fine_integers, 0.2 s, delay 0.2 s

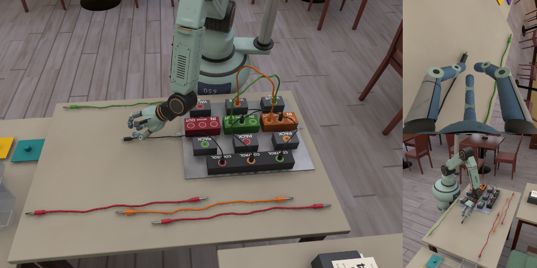R 357 -288 65, -12 -72 -69, -94 -14 31, 19, tips 0 -18 147, 15 9 147, -15 9 147. Base. Camera 1067 -35 884, -65 -1 -76, -3 100 1
35690,-28796,6479,18942,-14376,4763,1926,0,-1770,14665,1501,913,14666,-1532,871,14651,0,0,0

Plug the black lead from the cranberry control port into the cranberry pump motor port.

35281,-28724,5787,20494,-11516,5703,1935,0,-1765,14647,1470,914,14642,-1521,825,14645,0,1,0
